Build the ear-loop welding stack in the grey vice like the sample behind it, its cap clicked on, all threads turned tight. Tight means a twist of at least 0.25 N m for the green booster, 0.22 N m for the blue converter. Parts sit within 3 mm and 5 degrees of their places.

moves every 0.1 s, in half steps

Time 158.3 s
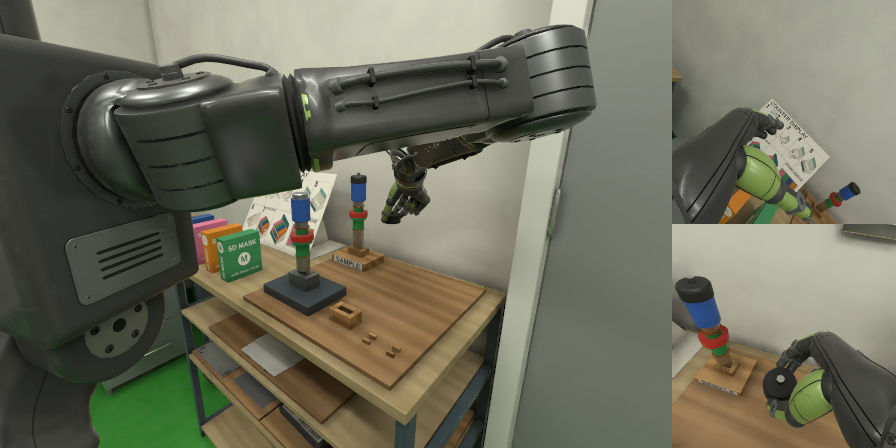C517 R529551441463586535569500573039t515520624i523574625m506574625r490543556l478542551e545493333 L386500461595526518518502402096t515512623i521394624m504394625r487393622l472396602e317554399

R439412488501500503500t502525493i499487497m500488496e495468491
R434414485t503528492i499486497m500487496e495468493
R432418485t503531490i498484496m500485495e492466498
R429420485t503530491
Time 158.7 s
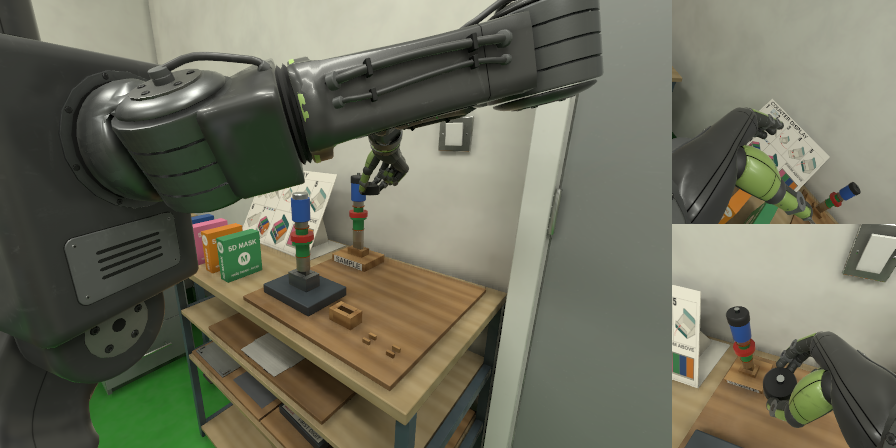C517 R515533438463586535569500572039t515520624i524574625m506574625r490543556l478542551e544486331 L386500461595526518518502402096t515512623i521394624m504394625r487393622l472396602e317554399

R421432484
R410442483t503529492i498485497m500486496
R402462481t503528492m500487496
R399482479t502526492i499486497e482466538
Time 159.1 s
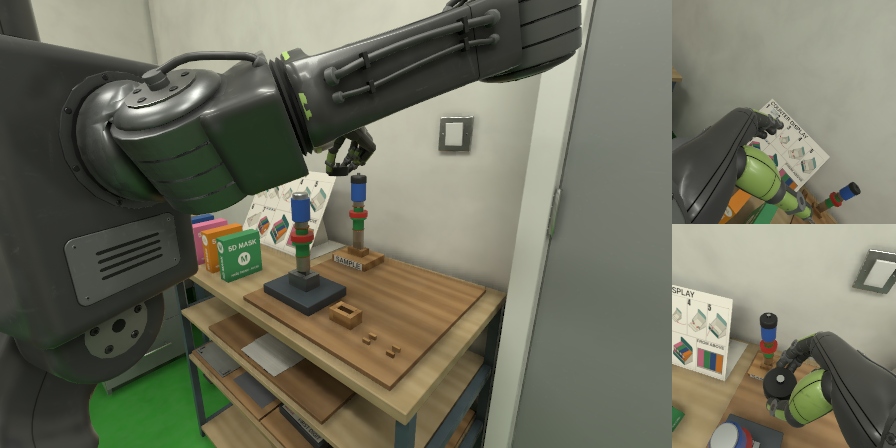C517 R498524435463586535569500572039t515520624i523574625m506574625r490543556l478542551e541479335 L386500461595526518518502402096t515512623i521394624m504394625r487393622l472396602e317554399

R395500478t502525493i499487497m500488496e477466547
R399512479t502523494i499488498m500489497e474472554
R427530485t501518496i498491498m500491498
R462542491t501517496m500492498
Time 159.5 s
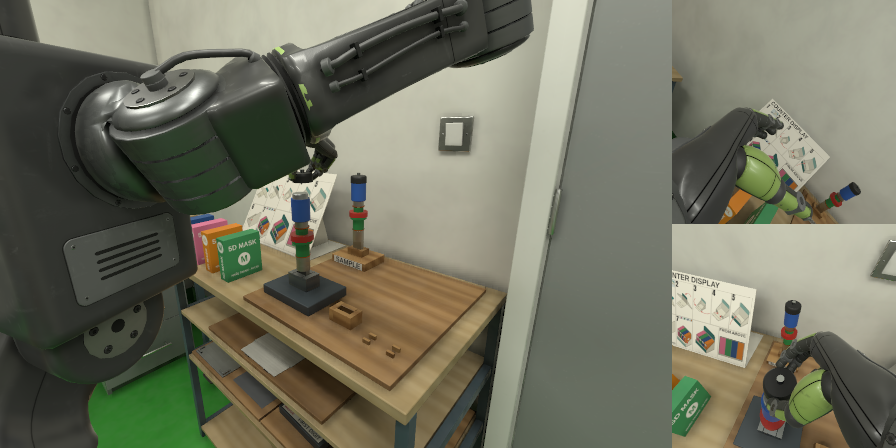C517 R477528430464586535569500572040t515520624i524575625m506575625r490543556l478542551e536473346 L385500462595526518518502402096t515512623i521394624m504394625r487393622l472396602e317554399

R489532495
R500514496t502518496i499490498m500491497
Rt502521495i499488498m500489497
Rt502524494
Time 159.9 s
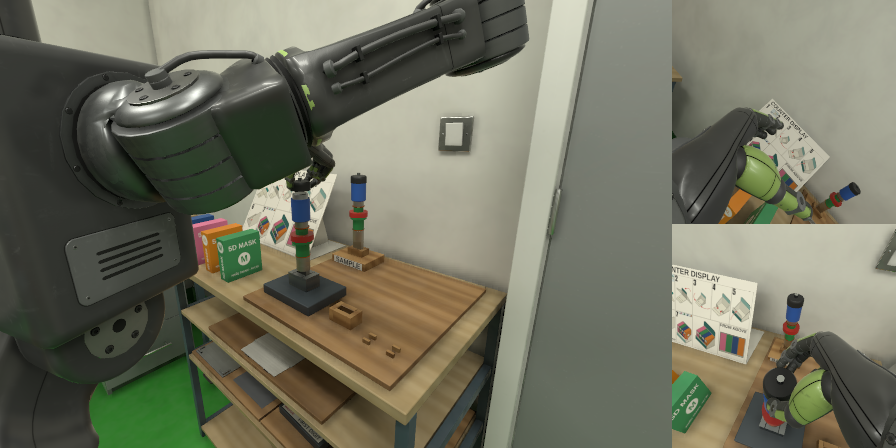C517 R476531430463586535569500572039t515520624i524574625m506574625r490543556l478542551e536475348 L386500461595526518518502402096t515512623i521394624m504394625r487393622l472396602e317554399

Ri499487498m500488497
R500502500
R500508500
R499512497t502523495i498488498m500489497
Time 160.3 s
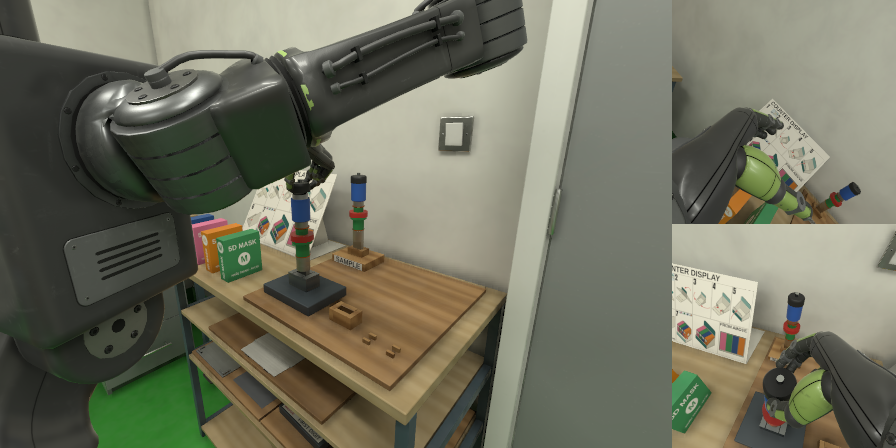C517 R476533430463586535569500573039t515520624i524574626m506574625r490543556l478542551e536476348 L386500461595526518518502402096t515512623i521394624m504394625r487393622l472396602e317554399

R499512497
R499512497t502521495i498489498m500490497
R502514496t501520495
R502514496t501519496i499490498m501491497
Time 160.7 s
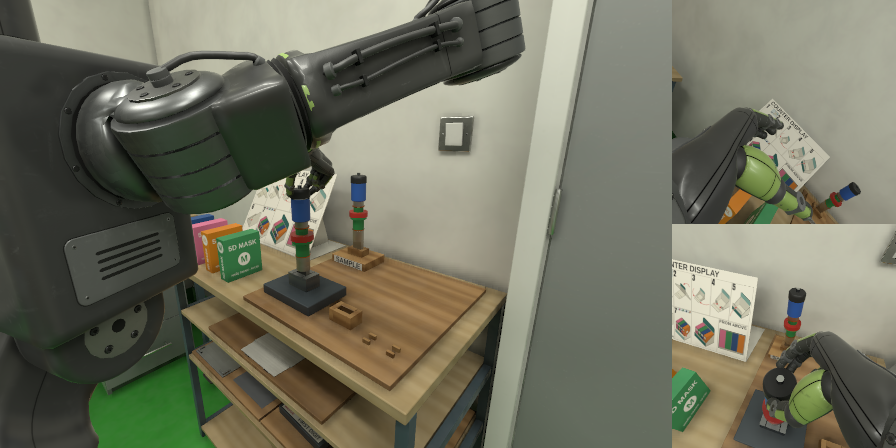C517 R476536430463586535569500573040t515520624i524574626m506574625r490543556l478542551e536477350 L385500461595526518518502402096t515512623i521394624m504394625r487393622l472396602e317554399

R501514498
R499516497t502523494i498488497m500490497
R500520496t502527493i498487497m499488497
R502522496t502531491i498484496m499486496
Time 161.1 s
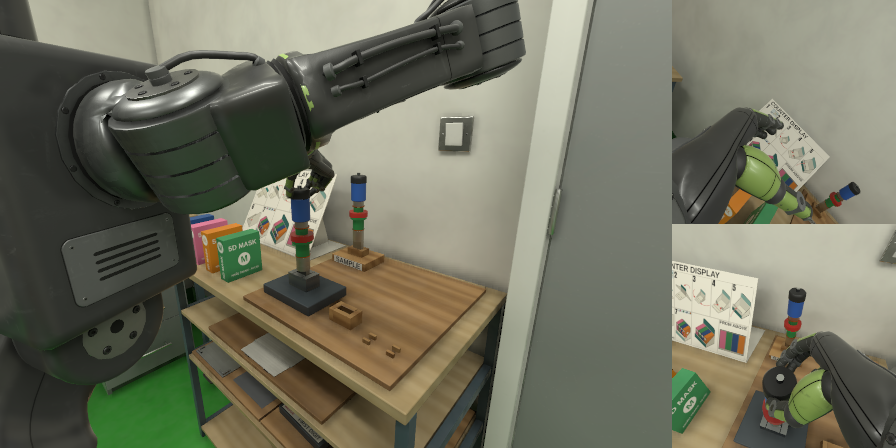C517 R476537430463586536569499573039t516520624i524575625m506574625r490543556l478542551e537479350 L385500461595526518518502402096t515512623i521394624m504394625r487393622l472396602e317554399

R501520498t502535488i498481495m499484495
R501512498t501536488
R499502497t502536488i497482496m499483495
R501496498t502535488m499484495e498490499
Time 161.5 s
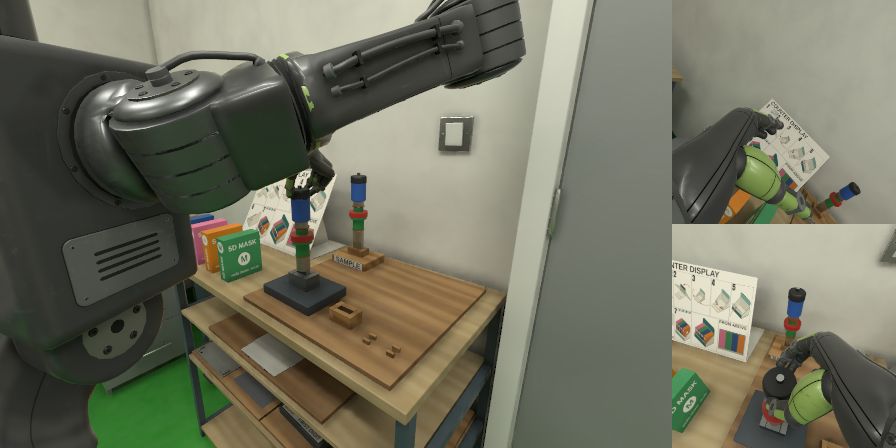C517 R476536430463586535569500573039t516520624i524574625m506574624r490543556l478542551e537478350 L385500461595526518518502402096t515512623i521394624m504394625r487393622l472396602e317554399

R501494498t502533489i498484496m500485495e496488500
R499494497t502530491i499485497m500486496
Rt501524493i499488497m500489497
Rt501519496i499491498m500491498
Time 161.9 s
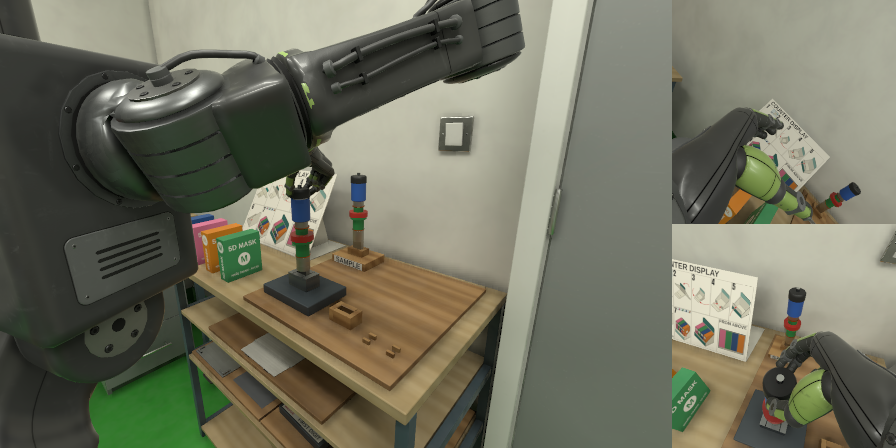C517 R476536430463586535569500573039t516520624i524575625m506574625r490543556l478542551e536477350 L386500461595526518518502402096t515512623i521394624m504394625r487393622l472396602e317554399

Rt501517496m500492498
Rt501515497i499492499m500493498
R501498498t500506499i499497500m500497499
Rt500499500i500501500m500501500
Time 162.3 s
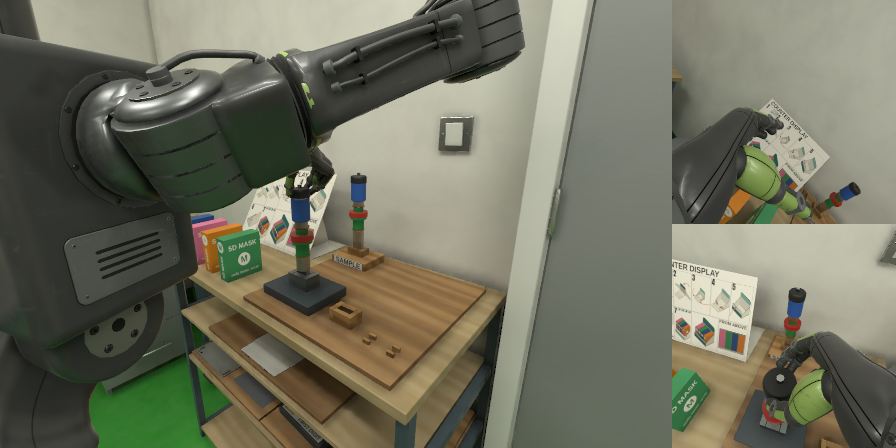C517 R476536430463586535569500573041t516519624i524575625m506575625r490543556l478542551e536477350 L386500461595526518518502402096t515512623i521394624m504394625r487393622l472396602e317554399

Rt500498500i500503500m500503500
Rt500496500i500504500m500504500
Rt500493500i500506500m500506500r500498503l501498502
Rt500495500i500503500m500504500r500497504l501498503
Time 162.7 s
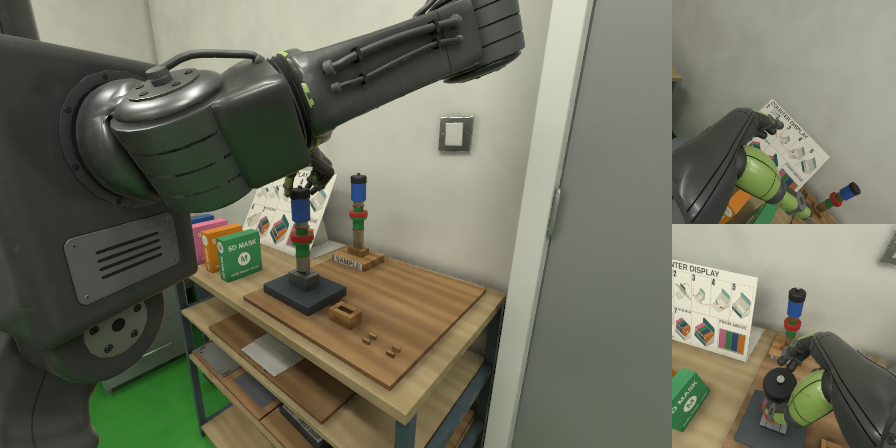C517 R476536430463586535569500573052t515514624i524581625m506580625r490542557l479541552e536477350 L386500461595526518518502402096t515512623i521394624m504394625r487393622l472396602e317554399

Ri500501500m500501500r500498507l501498506
Rt499500500l500499505
R501488498499500497500t500501500m501499500r500499503l500499503
R501478498496500494500r500500502l500500502
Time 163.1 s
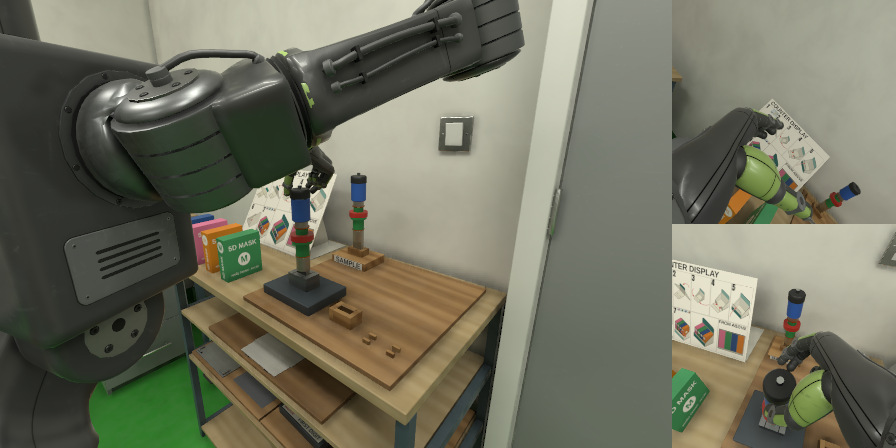C517 R476535430464587535569500573053t515513624i524581625m506580625r490540563l479539557e536476350 L386500461595526518518502402096t515512623i521394624m504394625r487393622l472396602e317554399

R498476499491500491500r500500502l500500502
R496482498486500487500r500500502
R496488498484500483500r500500502
R497492501484500483500t500504500i500496500m500497500
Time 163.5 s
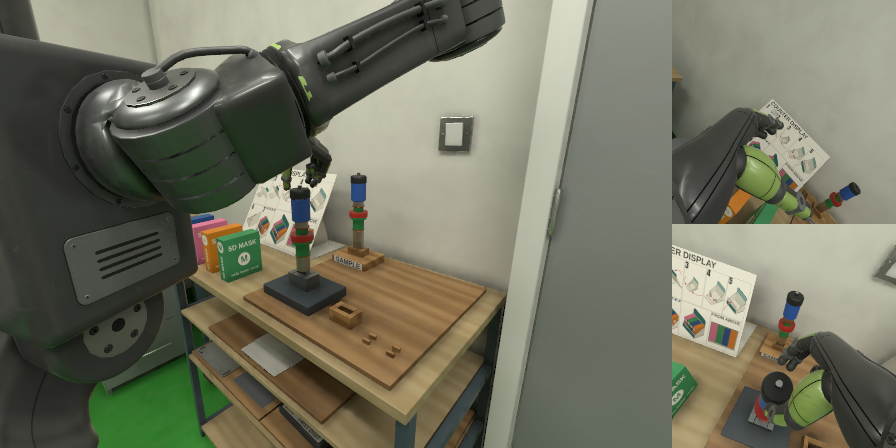C517 R476531430474593525569500573052t515513624i524581625m507580625r490540566l478539559e532470353 L385500461595526518518502402096t515512623i521394624m504394625r487393622l472396602e317554399

R497492501485500486500t500512500i500488500m500488500
R498492499485500486500i500488500
R498492499486500484500t500511500i499488500m500488500
R498492499486500484500t500509500i499495500m500495500
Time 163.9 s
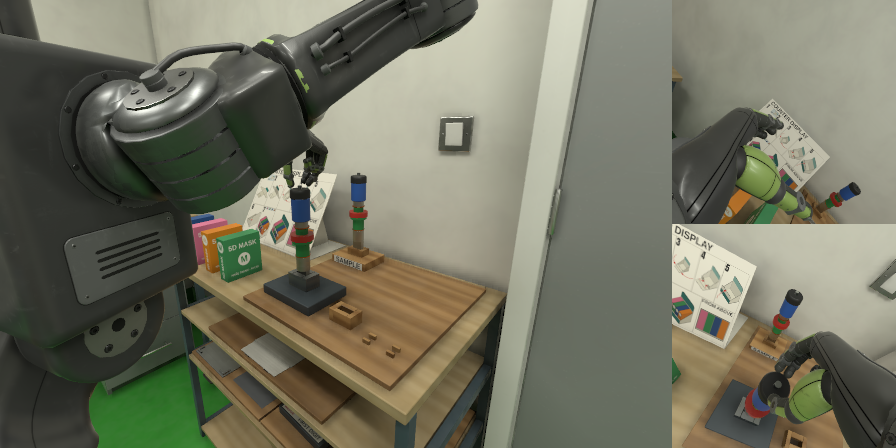C517 R476530430484597515569500573029t515525624i524568625m507568625r490540566l478539559e526465358 L386500461595526518518502402096t515512623i521394624m504394625r487393622l472396602e317554399

R498494499484500483500t500503500i500495500m500495500
R498496499484500483500t500503500i500497500
R500496500485500486500t500505498i500496499m500497499
R500498500486500487500t500501500i500499500m500499500e470484521
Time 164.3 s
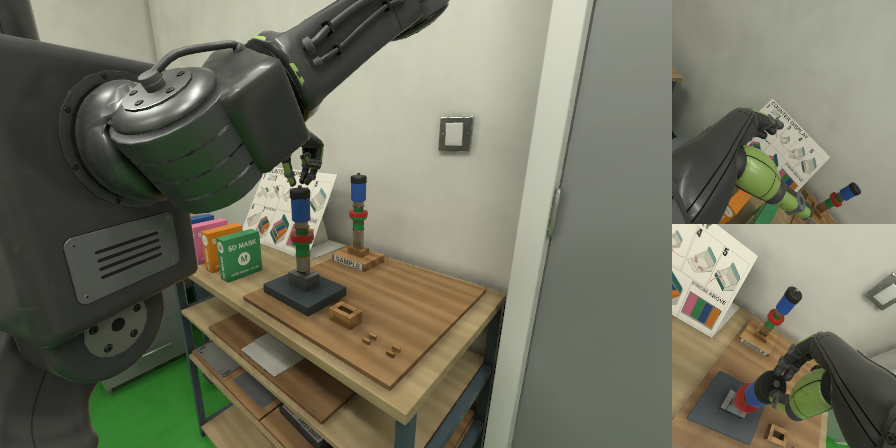C517 R476530430497600502569500573016t515531624i524562625m507563625r490540566l478539559e519462363 L385500462595526518518502402096t515512623i521394624m504394625r487393622l472396602e317554399

R500498500491500491500t500506498i500496499m499497499r500500499
R499498497497500496500t501513496i499493498m499493498r500500497l501501498
Rt500501500i500499500m500499500r499500500l501500500
Rt499495502i500503501m500502501r500500501
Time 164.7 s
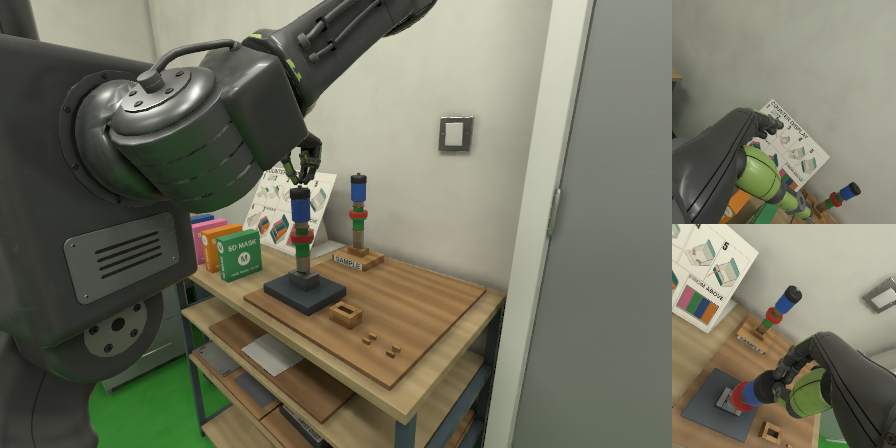C517 R476530430500600500569500573006t516538622i523559624m506559624r490540565l479539558e517460365 L385500461595526518518502402096t515512623i521394624m504394625r487393622l472396602e317554399

hold
Rl500500501
R501500498
R501506498
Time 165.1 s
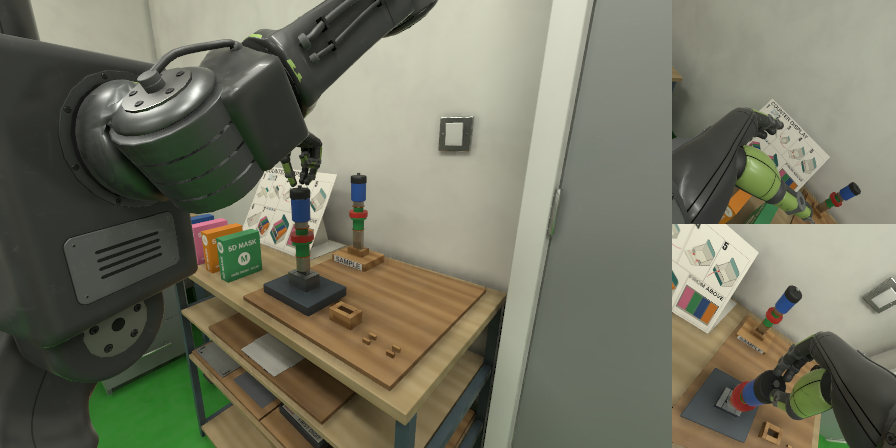C517 R476530430500600500569500573016t515531624i523562625m506562625r490540566l479539560e517460365 L385500461595526518518502402096t515512623i521394624m504394625r487393622l472396602e317554399

R501512498
R502514496
R502514496
R502518496
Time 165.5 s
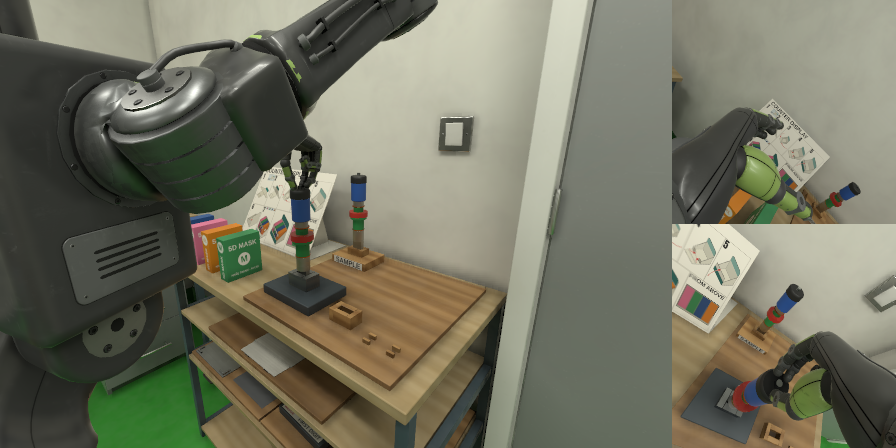C517 R476532430500600501569500573016t514531624i523562625m506562625r490540566l479539560e517461366 L385500461595526518518502402096t515512623i521394624m504394625r487393622l472396602e317554399

R504524497t501500500
R504530497i501501500m501501501
R504534497
hold
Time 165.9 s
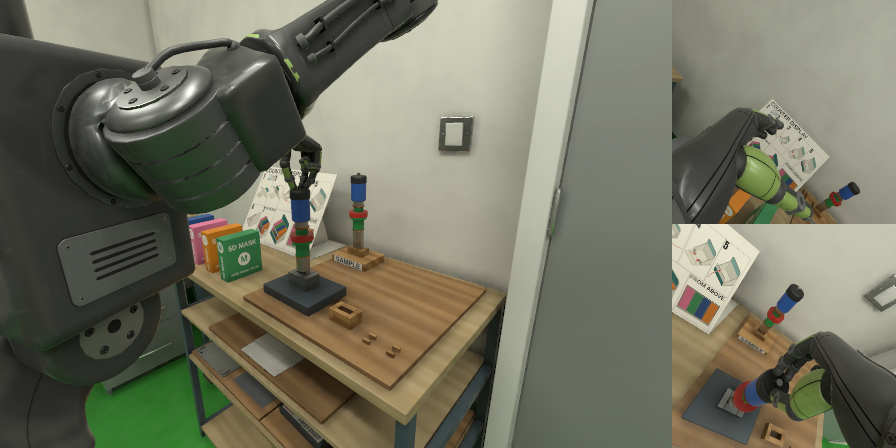C517 R475532430500600501569499573016t515531624i524563625m507562625r490540566l479539560e517462366 L385500461595525518518502402096t515512623i521394624m504394625r487393622l472396602e317554399

R504528497t501498501i500501501
R504512500t501503500i499499500m500499500l500500499
R504494500t501507498i499497499m499497499r500500497l500500497
R503476499t501509498i499495499m499496499l501500497
